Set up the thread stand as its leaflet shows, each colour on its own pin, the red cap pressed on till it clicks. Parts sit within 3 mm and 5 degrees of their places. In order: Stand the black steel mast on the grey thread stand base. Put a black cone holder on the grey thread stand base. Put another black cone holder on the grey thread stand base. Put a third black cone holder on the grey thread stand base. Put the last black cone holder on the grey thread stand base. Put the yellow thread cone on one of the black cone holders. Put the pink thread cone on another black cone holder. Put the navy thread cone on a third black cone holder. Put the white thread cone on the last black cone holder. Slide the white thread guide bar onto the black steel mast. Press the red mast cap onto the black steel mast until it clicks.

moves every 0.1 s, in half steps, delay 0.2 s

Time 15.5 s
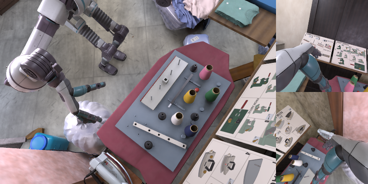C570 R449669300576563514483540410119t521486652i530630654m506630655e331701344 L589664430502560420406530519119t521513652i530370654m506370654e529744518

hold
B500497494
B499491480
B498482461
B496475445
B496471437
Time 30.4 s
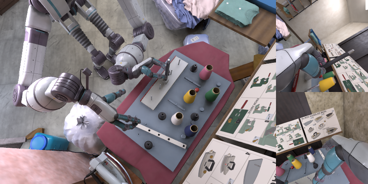C570 R478677297566569530541500409119t521486652i530630654m506630654e339710322 L519704346586495449449500414006t521456653i533430655m508430654e490752447

hold
Ri501500500
Ri502500500m502500500
Ri503500500m503500500
hold
Ri502500500
hold
Lt504472489i498514494
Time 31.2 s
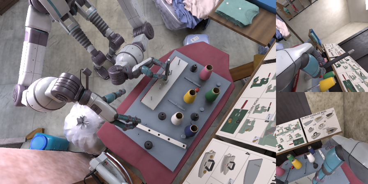C570 R478677297566569530541500409119t521486652i533629654m509630654e339710322 L519704346586495449449500414006t521456653i533430655m508430654e490752447

hold
R506508501500502502500t500503501i500494501m500496500 Lt502485495i499507497m500506497
R518524500500506502500t500506501i500490501m500493500 Lt500499500i499500500m500501500
R536546501498510504500t500510501i500488500m500490500 L500500500t500501500i499499500m500499500
R554568503497514506500t500511501i500489500m500489500 Li499499500
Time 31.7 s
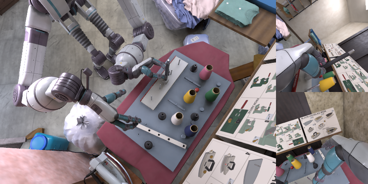C570 R479679297566570528539500408116t522489653i534623655m509627654e340710322 L519704346586495449449500414007t521457653i534430654m509429654e490752447

R564580501497518508500t500511500i500490500m500489500 Lt500500499i500499500m500499500
R570588502497522508500t500511500i500490500m500489500 Li500499500m500499500
R570588502497522508500t500511500i500489500m500489500 L492500505t500504500i500494500m500495500
R566584502497520508500t500511500i500489500m500489500 L475500516500502500500t501508500i500490500m500490500
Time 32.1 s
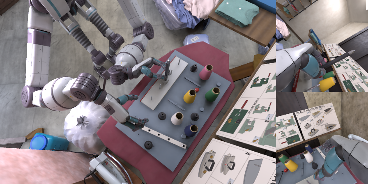C570 R491694297566573520528501404088t522503653i533610655m509613654e351718324 L519704346586495449449500414011t520459653i533428655m509428654e490752447

R554568501497518506500t500511500i500489500m500489500 L471498534504508500500t501511500i500489500m500488500e485528533
R540548501498514504500t500510500i500489500m500489500 L486496551510520503500t501510500i500489500m500489500e488546565
R526530502498508504500t500509500i500489500m500489500 L511494559516528503500t500506500e492556592
R516518501t500509500i500495500m500488500 L531492557518534504500t500502500e499550600
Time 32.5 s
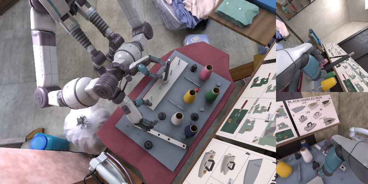C570 R502708296565576511517501401062t522516653i533596655m509600655e362725326 L514704351582498443444502417033t521469653i533417655m509416654e488757453

R508510501498502502500t500509500i500495500m501495500 L544490550518534502500e524532600
Rt500508500i500497500m501495500 L546492544518534502500e550512601
R502504500500502500500t500503500 L547492542518534502500e564498600
Rt500500499i500499500m500499500 L547492542518536504500e568488600
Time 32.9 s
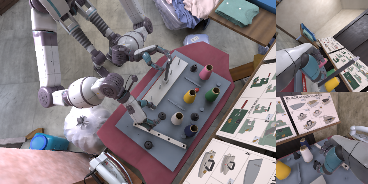C570 R504711297564577509515500401043t522526654i533588655m509590655e364726327 L521703360567509426426510434038t521471653i533413655m509413654e492764473

Rt500505499i500496499m499496499 L545492542518536504500e570482602
Rt500501500i500499500m500499500 L545492540518536504500e570472602
Rt500503500i500498500m500498500 L545490540520536504500e572464602
Rt500499500i500502500m500501500 L545490538520536504500e572454602
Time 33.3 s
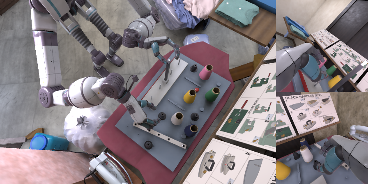C570 R504711297564576509514500401036t522530653i533585654m509586654e364726327 L530702368547521414412515455038t521471653i533413655m509413654e505761492

L545490538520536504500e573446605
Rm500501500 L545492536520536506500e571434606
L545492536520536506500e571424606
L545492536520536504500e567416608
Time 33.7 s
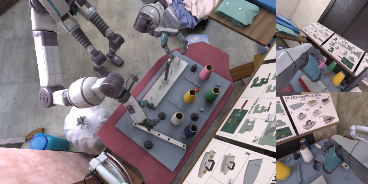C570 R504711297564576509514500401038t522529653i533587654m509587654e364726327 L538702375525535409403517480038t521471653i533413655m509413654e520751513

L547492536520536504500e561408608
L549492536520536506500e555398603
L549492536520536506500e550392599
L549492536520536506500e544390592
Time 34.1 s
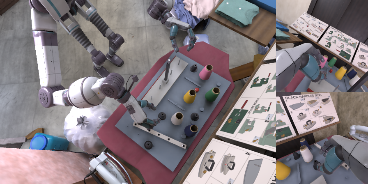C570 R504711296564576509514500401038t522529653i533587654m509587654e364726327 L546701382501547412401515506038t521471653i533413655m509413654e532733533

L551490536520536506500e537390581
L551490536520536506500e530394569
L551492536520534506500e523402556
L551492535518532504500
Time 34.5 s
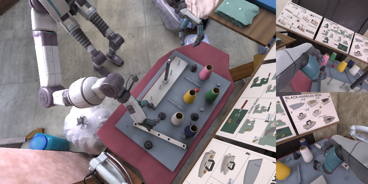C570 R504711297564576509514500401038t522529653i533587654m509587654e364726327 L554700389479558422406509532038t521471653i533413655m509413654e540712549

L548492530516528503500
L538494523512522503500
R500500500 L525496516508514503500
L513498509504508502500
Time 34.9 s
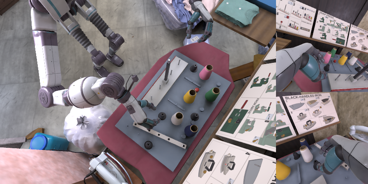C570 R504711297564576509514500401038t522529653i533587654m509587654e364726327 L562699396463566434413502550038t521471653i533413655m509413654e542700555

L508498505502504500500
L506500503502502500500
hold
hold
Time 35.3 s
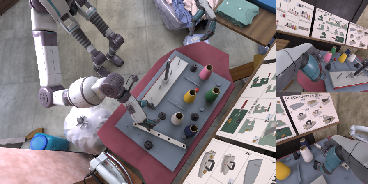C570 R504711297564576509514500401038t522529653i533587654m509587654e364726327 L564698397460567437416500554038t521471653i533413655m509413654e543698555

hold
R510514503
R519530508
R531544509e515516509
R536546507
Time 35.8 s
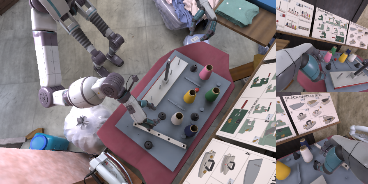C570 R505713297564576509514500401038t522529653i533587654m509587654e366728328 L564698397460567437416500554038t521471653i533413655m509413654e543698555

R534542507
R526534506
R514518501
R506508501
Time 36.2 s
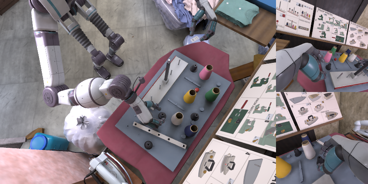C570 R512721298564577509514500401038t522529653i533587654m509587654e369731330 L564699397460567437416500554038t521471653i533413655m509413654e543698555

hold
hold
Rt500502500i500498500m500497500
Rt500504500i500497500m500495500
Ri500497500
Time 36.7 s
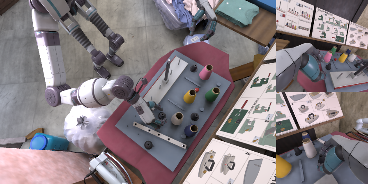C570 R513723299564576509514500401038t522529653i533587654m509587654e370732330 L564699397460567437416500554038t521471653i533413655m509413654e543698555

Rt500503500i500497500m500495500
Rt500503500i500497500m500495500
Ri500497500m500495500
Rt500503500i500497500m500495500
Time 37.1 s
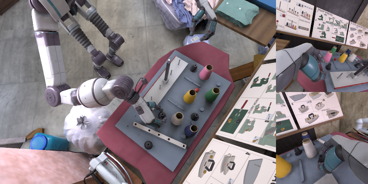C570 R513723299564576509514500401028t522533653i533583654m509581654e370732330 L564699397460567437416500554038t521471653i533413655m509413654e543698555

Rt499503500i500497500m500499500
Rt499498501i500497501
Rt499498500i500497500m500500499
Ri500496500
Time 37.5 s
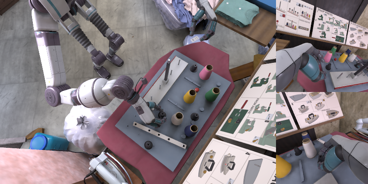C570 R513723299564576509514500401024t522534653i533579654m509579655e370731330 L564699397460567437416500554038t521471653i533413655m509413654e543698555

Ri500494500
hold
Ri500495500
Rt500504499i500499499
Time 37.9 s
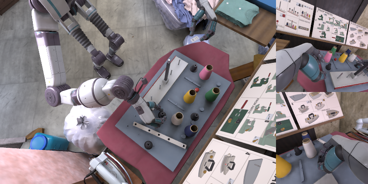C570 R513723299564576509514500401024t521532653i534574655m509578654e370732330 L564699397460567437416500554038t521471653i533413655m509413654e543698555

Rt501508499i500498499m500498500
hold
Ri499497499
R500490500t501506499i499496499m500496499
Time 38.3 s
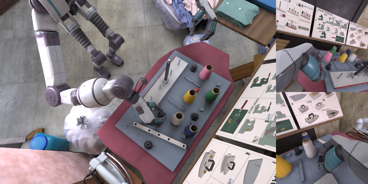C570 R513723299564576509514500401021t521535653i534574655m509578654e370732330 L564699397460567437416500554038t521471653i533413655m509413654e543698555

R500474500t501508498i499495498m499496498
R495452510i499494498
R484438527498498504500t501510498i499493498m500496499e504474482
R472430546494496505500m500496499e496470480
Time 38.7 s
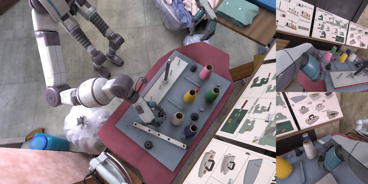C570 R513718299564576509514500401019t521536653i534574654m509577654e371730330 L564699397460567437416500554038t521471653i533413655m509413654e543698555

R460430565491496507500e492470481
R458436573491496507500t501511497i499493498m500495498e493476485
R458444571493496507500t501513497e497476486
R465460557495496508500i498492498m500494498
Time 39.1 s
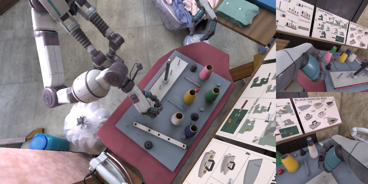C570 R505705310561579506516495401019t521536653i534573655m509576654e370725326 L564698397460567437416500554038t521471653i533413655m509413654e543698555

R476480542496496506500t501513497
R486500525
R495510510
R498508502t501509498i499495498m499497498
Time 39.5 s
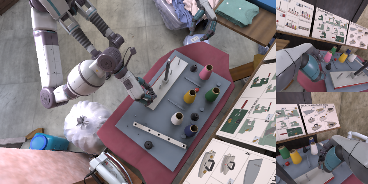C570 R500700320558581505519492402018t521536653i533573655m509576654e369723325 L564699397460567437416500554038t521471653i533413655m509413654e543698555

R500506500
hold
hold
hold
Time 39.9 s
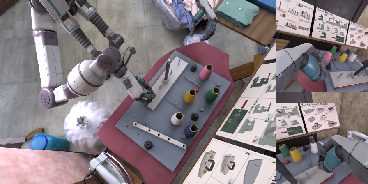C570 R500701320558581505519493402019t521536653i533573655m509576654e369723325 L564699397460567437416500554038t521471653i533413655m509413654e543698555

R500504496504500496500
R501508494511500491500
R499512494511500491500
R499512494509500493500
R500512496
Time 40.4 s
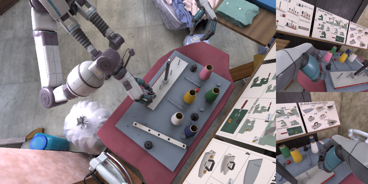C570 R500702319561579509519497402019t521536653i533573655m509576654e366726326 L564699397460567437416500554038t521471653i533413655m509413654e543698555

R500516500
R500528500
R500540500e481512508
R500552500e477516512
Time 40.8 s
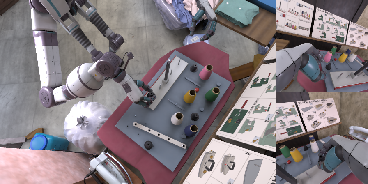C570 R500706319562577511519498402019t521536653i533573655m509576654e364728328 L564699397460567437416500554038t521471653i533413655m509413654e543698555

R500556500e475520514
R500552500e479520516
R500542500e483516513
R500522500
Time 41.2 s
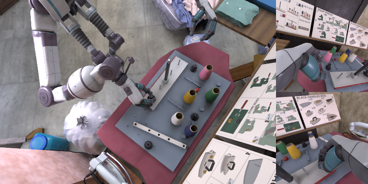C570 R500716319562577511519498402019t521536653i533573655m509576654e360731331 L564699397460567437416500554038t521471653i533413655m509413654e543698555

hold
Rt501510498i499494498
Rt501509498m500497499
Rt501510498m500496499
Rt500505499i500497499m500498500
Rt500501500i500501500m500500499
Rt500499500m500501500
hold
Rt500499500i500501500m500501500
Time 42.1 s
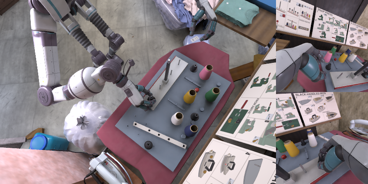C570 R500719319563577511519498402020t521535653i534574655m509577654e359732331 L564699397460567437416500554038t521471653i533413655m509413654e543698555

Rt500499500m500502500
Rt500495500i500506500m500506500
Rt500492500i500512500m500511501
Rt500494500m500510501
Rt500498500m500505501
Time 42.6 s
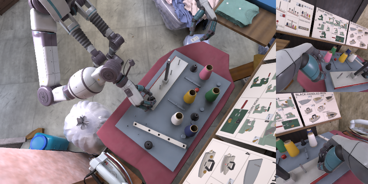C570 R500719319562577511519498402031t521530653i534580655m509583654e359732331 L564699397460567437416500554038t521471653i533413655m509413654e543698555

Rt501501500i500502500m501500500
Rm500499500
R494490499
R484472497
R473452490
